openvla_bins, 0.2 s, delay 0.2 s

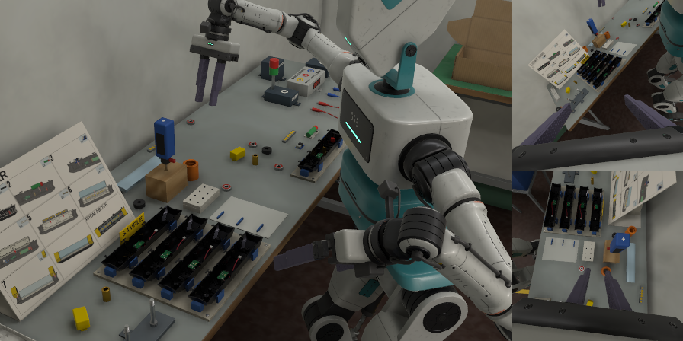R -137 -196 1759, -19 95 24, -86 -28 43, 35. L 99 164 1127, -55 28 79, 83 10 54, 128. Base. Camera 1009, 3 -85 -52

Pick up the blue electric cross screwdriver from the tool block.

120 131 145 103 120 138 69 128 128 128 128 128 128 255 128 128 128
